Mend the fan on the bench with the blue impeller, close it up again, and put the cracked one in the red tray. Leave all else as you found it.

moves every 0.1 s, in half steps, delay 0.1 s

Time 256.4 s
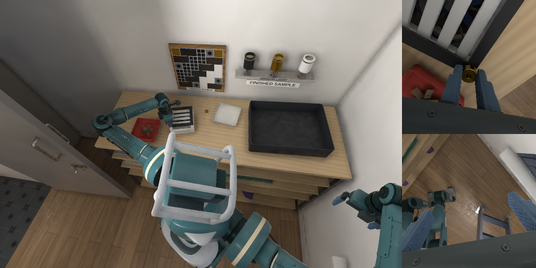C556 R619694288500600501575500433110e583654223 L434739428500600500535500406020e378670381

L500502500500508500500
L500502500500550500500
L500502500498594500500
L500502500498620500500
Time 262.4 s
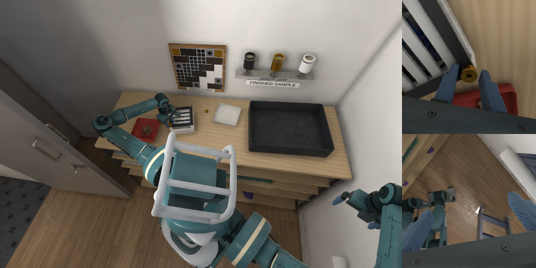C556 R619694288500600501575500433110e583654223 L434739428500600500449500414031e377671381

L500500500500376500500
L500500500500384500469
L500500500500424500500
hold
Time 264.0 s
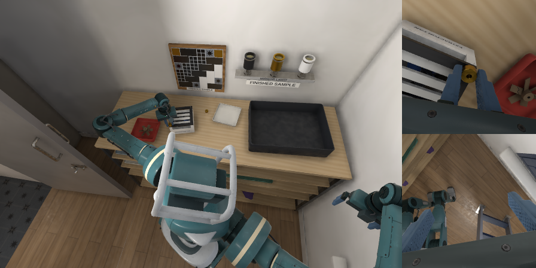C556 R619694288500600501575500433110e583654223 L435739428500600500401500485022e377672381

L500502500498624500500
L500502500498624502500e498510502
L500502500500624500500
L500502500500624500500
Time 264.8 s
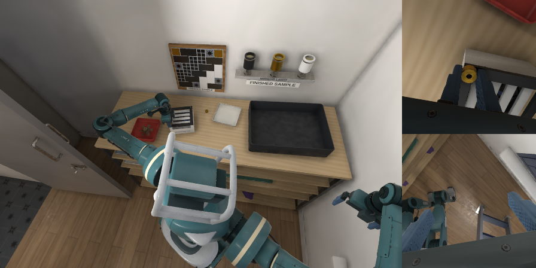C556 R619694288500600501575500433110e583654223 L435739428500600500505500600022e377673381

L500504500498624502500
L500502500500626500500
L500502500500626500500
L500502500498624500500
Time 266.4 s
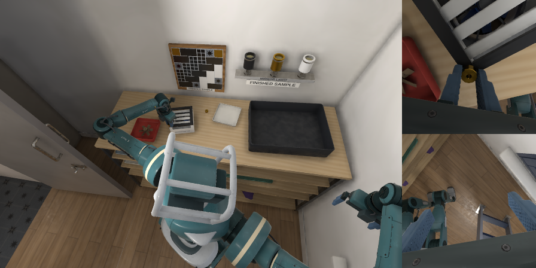C556 R619694288500600501575500433110e583654223 L434739428500600500576500435026e376675381

hold
L500500500500492500500
L500498500500450500500
L502498502500406500500
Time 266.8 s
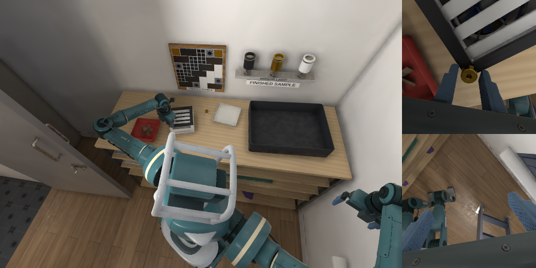C556 R619694288500600501575500433110e583654223 L434740428500600500580500439031e376675381

L502498502500382500500e500504502
L500500500500376500500
L498500500500376500500
L500500500500376500500
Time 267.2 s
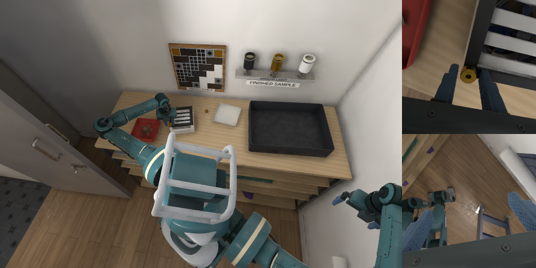C556 R619694288500600501575500433110e583654223 L435739428500600500598500518031e377675381

L500500500502376500500
L500500500502376500500
L500500500502376498500e498500498
L500500500500376498500
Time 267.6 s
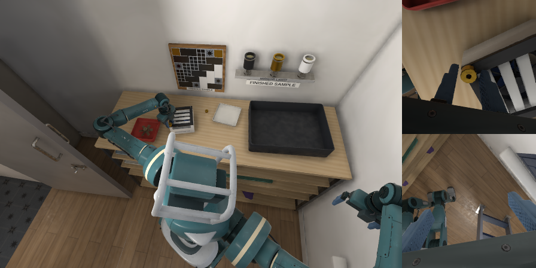C556 R619694288500600501575500433110e583654223 L435739428499600500548500588031e377674381

L500500500500376500500
L500500500500376500500
L500500500502376500500
L500500500502376500500
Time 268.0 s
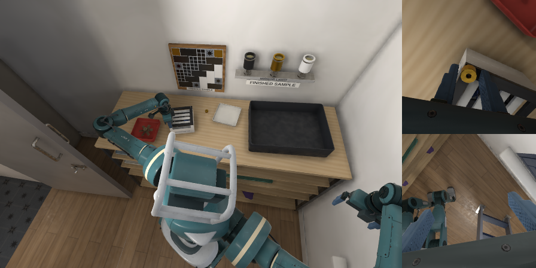C556 R619694288500600501575500433110e583654223 L435739428500600500463500593031e377673381

L500500500500376500500e500502500
L500500500500376500500
L500500500502376500500
L500500500502376500500
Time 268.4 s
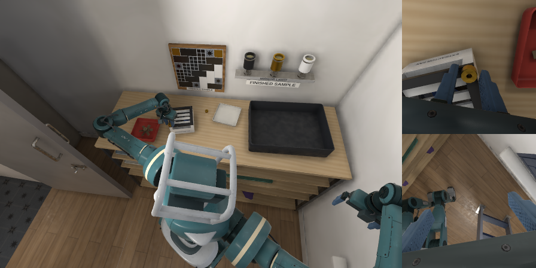C556 R619694288500600501575500433110e583654223 L435739428500600500405500530031e377673381

L500500500500374498500
L500500500500374498500e498498498
L500500500500376500500
L500500500500378500500
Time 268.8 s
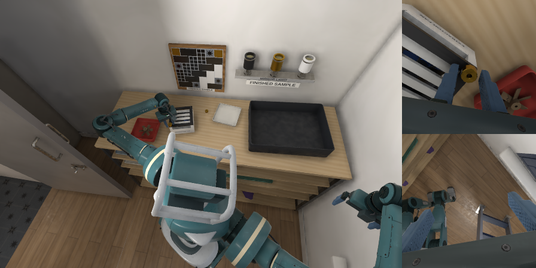C556 R619694288500600501575500433110e583654223 L435739428500600500417500445031e377671381

L500500500500376500500
L500498500502376500500
L500500500500376500500e500498500
L500500500500384500469
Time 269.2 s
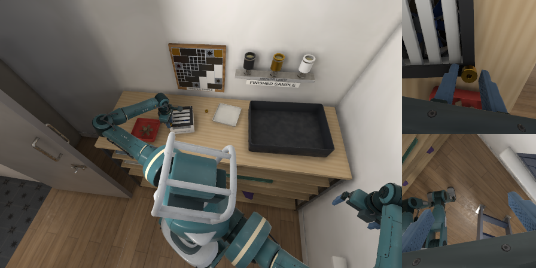C556 R619694288500600501575500433110e583654223 L435739428500600500490500401031e378670381

L500500500500424500500
hold
hold
L500500500500508500500
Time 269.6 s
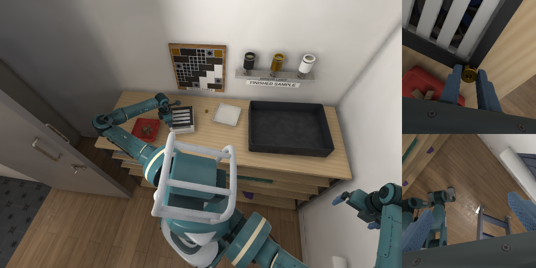C556 R619694288500600501575500433110e583654223 L435739428500600500534500406022e378670381

L500502500500548500500
L500502500500594500500
L500502500500620500500
L500502500500624500500e500512502
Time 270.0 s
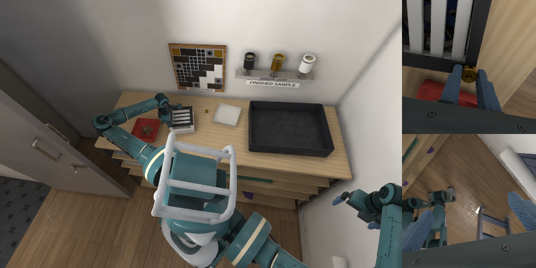C556 R619694288500600501575500433110e583654223 L435739428500600500491500400022e378670381

L500504500500624500500
L500504500498624500500
L500504500498624502500
L500504500500624502500
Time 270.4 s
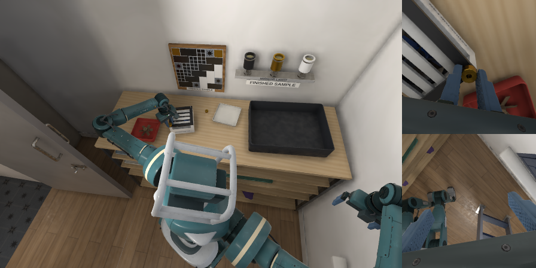C556 R619694288500600501575500433110e583654223 L435739428500600500417500444022e377671381

L500504500500624500500
L500502500500624500500
L500502500498624502500e499512504
L500502500498624502500
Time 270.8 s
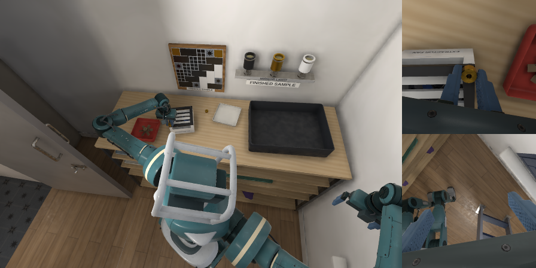C556 R619694288500600501575500433110e583654223 L435739428500600500404500529022e377672381

L500504500500624500500
L500504500500624500500
L500504500500624500500
L500502500500624502500
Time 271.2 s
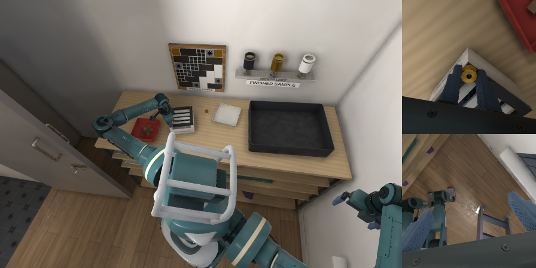C556 R619694288500600501575500433110e583654223 L435739428500600500462500592022e377673381

L500502500500624502500e500510502
L500504500498624502500
L500504500498624500500
L500504500498624500500
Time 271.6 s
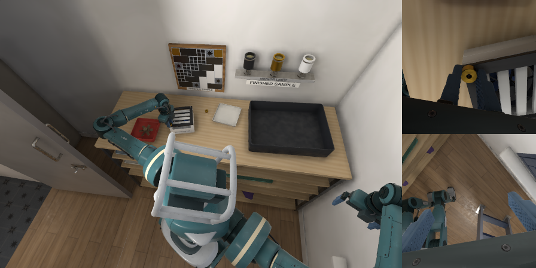C556 R619694288500600501575500433110e583654223 L435739428500600500547500588022e377674381

L500504500498624500500
L500504500498624502500
L500504500500626502500
L500502500500626502500e501510504
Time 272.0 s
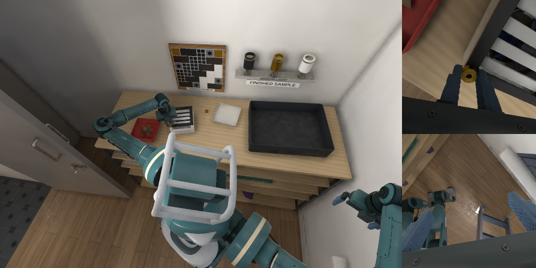C556 R619694288500600501575500433110e583654223 L435739428500600500598500519022e377674381

L500502500498624502500
L500502500498616502500
L500502500500574500500
L500502500500530500500
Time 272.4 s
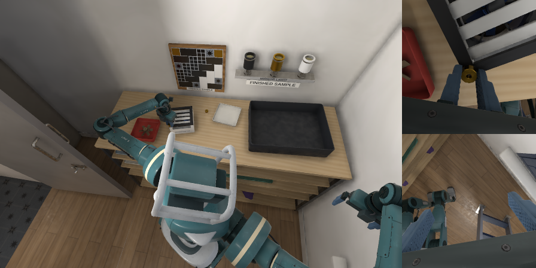C556 R619694288500600501575500433110e583654223 L435739428500600500580500440022e376675381

hold
hold
L500502500500500500510
L500502500500500500509
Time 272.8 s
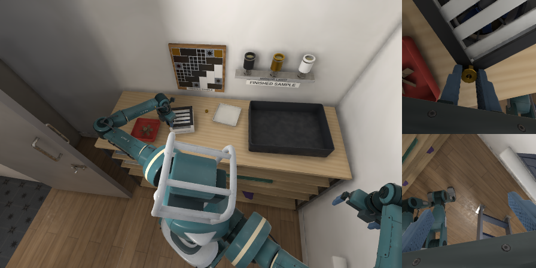C556 R619694288500600501575500433110e583654223 L435739428500600500576500436022e376675381

hold
hold
L500500500500490500500
L500500502500450500500
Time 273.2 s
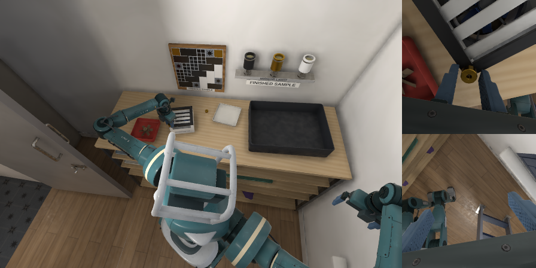C556 R619694288500600501575500433110e583654223 L435740428500600500577500436031e376675381

L502498502500406500500
L502498500500382500500
L500498500500376500500e502502502
L498500500502376500500
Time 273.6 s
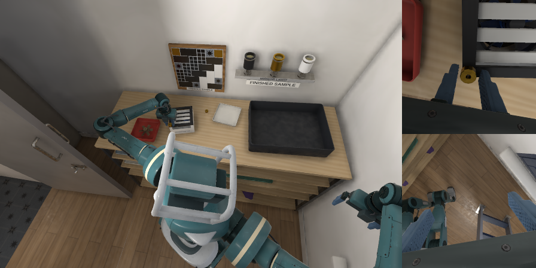C556 R619694288500600501575500433110e583654223 L435739428500600500600500496031e377675381

L500500500502376500500
L500500500500376498500
L500500500500376498500
L500500500502376500500e500502500
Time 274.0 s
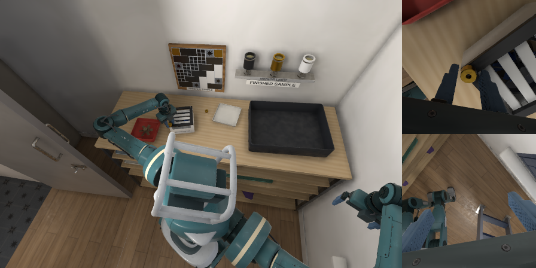C556 R619694288500600501575500433110e583654223 L435739428500600500566500575031e377674381

L500500500502376500500
L500500500500376500500
L500500500500376498500
L500500500500376500500
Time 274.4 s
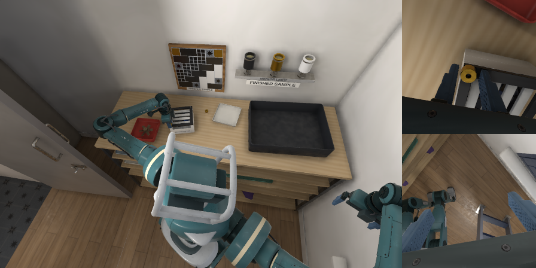C556 R619694288500600501575500433110e583654223 L435739428500600500484500599031e377674381

L500500500502376500500
L500500500502376500500e500500500
L500500500500376500500
L500500500500376498500
